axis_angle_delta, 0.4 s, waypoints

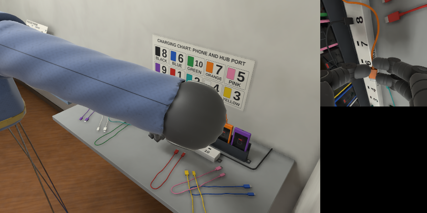R 681 -315 934, 56 22 -80, -83 12 -55, 4, tips 0 -16 159, 15 6 161, -15 15 161. Base. Camera 38 -950 1661, 58 61 -54, 73 -69 1

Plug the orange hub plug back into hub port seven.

position: 0.9 -0.2 0.3; rotation: 0.70 -0.12 -0.71 43.3; gripper: 0.0; thumb: 0.0 1.2 -0.7; index: 0.0 -1.1 -0.7; middle: 0.0 -1.0 -0.5
base: 0.0 0.0 0.0
